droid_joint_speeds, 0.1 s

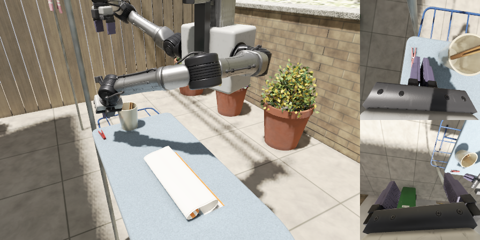R joints 163 69 -128 114 124 -110 43, 342 -388 1250, 0 0 -100, 0 100 0, 94. L joints 100 10 -110 79 132 -45 120, 548 -113 989, -10 -61 -79, -94 31 -12, 5. Torso joints 293. Base. Camera 974 744 1444, -61 -63 -48, -71 71 -2

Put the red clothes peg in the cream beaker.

[0.00, 0.01, 0.00, 0.01, 0.00, 0.00, 0.01, 0.00, 0.00, 0.00, 0.00, 0.01, 0.00, 0.01, 0.01, 0.98, 0.001, 0.000, 0.000, 0.00]
